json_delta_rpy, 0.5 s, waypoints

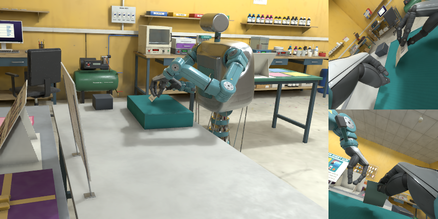R 478 103 171, 84 36 -41, 49 -18 85, 0, tips 15 41 124, 22 51 126, 5 55 125. L 548 204 159, 7 -11 -99, -56 82 -13, 4, tips 15 -37 125, 21 -56 125, 4 -57 125. Base. Camera 1167 1865 568, -36 -89 -27, -93 36 5

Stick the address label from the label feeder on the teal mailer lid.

{"right": {"position": {"x": 5.9, "y": 4.0, "z": -11.7}, "rotation": {"roll": 3.1, "pitch": 0.2, "yaw": -2.2}, "thumb": {"thumb_x": 1.1, "thumb_y": 10.5, "thumb_z": -3.1}, "index": {"index_x": -1.2, "index_y": -8.7, "index_z": -3.3}, "middle": {"middle_x": 0.1, "middle_y": -2.3, "middle_z": -1.1}}, "left": {"position": {"x": 3.5, "y": -15.1, "z": -10.8}, "rotation": {"roll": 3.0, "pitch": 1.9, "yaw": 0.1}, "thumb": {"thumb_x": 0.2, "thumb_y": 0.1, "thumb_z": 0.1}, "index": {"index_x": -0.1, "index_y": -0.6, "index_z": 0.1}, "middle": {"middle_x": 0.0, "middle_y": -0.2, "middle_z": 0.1}}}
